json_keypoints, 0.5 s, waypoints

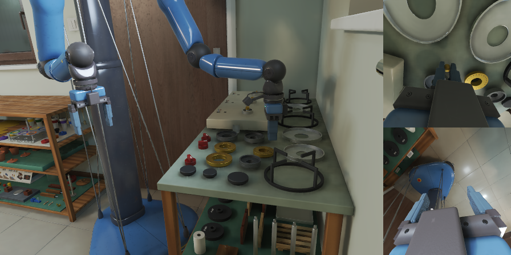R 215 -220 129, 0 0 -100, 0 -100 0, 94. L 575 254 31, 0 0 -100, 61 -79 0, 15. Base. Camera 1044 -543 384, -70 63 -32, 68 73 -7
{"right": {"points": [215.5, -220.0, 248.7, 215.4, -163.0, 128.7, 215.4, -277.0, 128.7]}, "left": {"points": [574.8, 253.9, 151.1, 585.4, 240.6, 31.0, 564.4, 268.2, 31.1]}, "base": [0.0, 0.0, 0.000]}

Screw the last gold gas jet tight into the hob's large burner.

{"right": {"points": [215.4, -219.8, 249.0, 215.4, -162.8, 129.0, 215.4, -276.8, 129.0]}, "left": {"points": [468.1, 382.5, 227.8, 477.1, 379.5, 107.7, 458.0, 386.7, 107.8]}}
